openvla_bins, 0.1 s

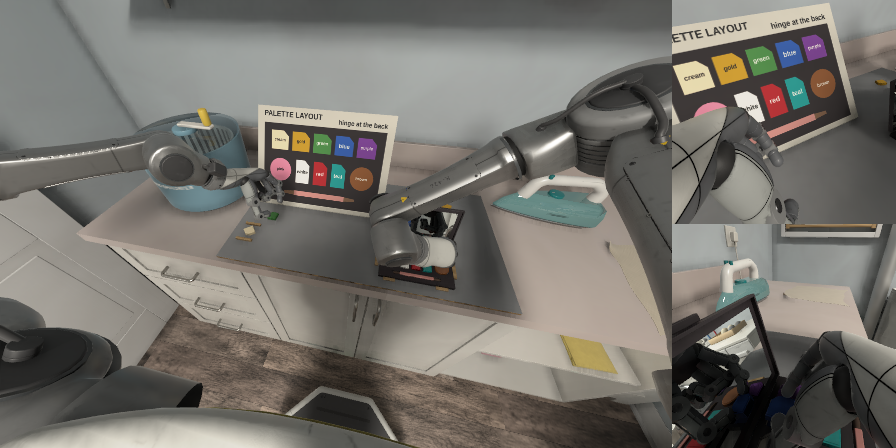R 256 70 609, 18 18 97, 97 10 -20, 10, tips 17 32 123, 18 69 124, 7 48 72, -11 45 65. L -156 -41 575, 43 73 53, -36 68 -64, 24, tips 15 -22 122, 17 -79 124, 7 -47 80, -11 -44 72. Base. Head 11 47. Camera 525, 0 -68 -73

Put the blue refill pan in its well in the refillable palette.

127 129 129 128 128 128 0 128 128 128 128 128 128 128 128 128 128 128 128 128 128 128 128 128 128 59 128 128 128 128 128 128 128 128 128 128 128 128 128 128 128 128 128
